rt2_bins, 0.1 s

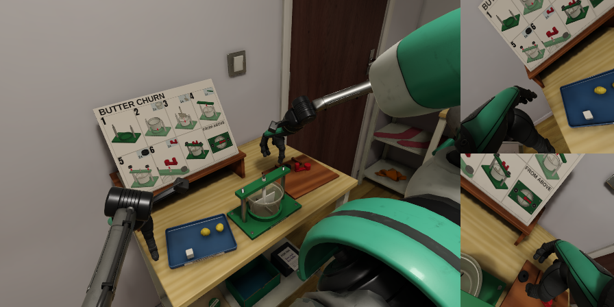R 558 -129 117, -1 1 -100, 100 -1 -1, 50, tips 14 14 125, 24 79 125, 6 80 126, -10 40 66, -22 39 59. L 491 357 125, 0 0 -100, -100 -1 0, 96, tips 15 12 123, 21 -106 124, 4 -106 125, -13 -107 122, -28 -104 102. Base. Camera 16 407 601, 71 -47 -52, -59 -80 -8

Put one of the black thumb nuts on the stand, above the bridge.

0 130 127 115 128 128 128 121 128 128 128 128 128 128 128 128 128 128 128 128 128 128 128 128 128 128 128 128 128 0 128 128 128 128 128 128 128 128 128 128 128 128 128 128 128 128 128 128
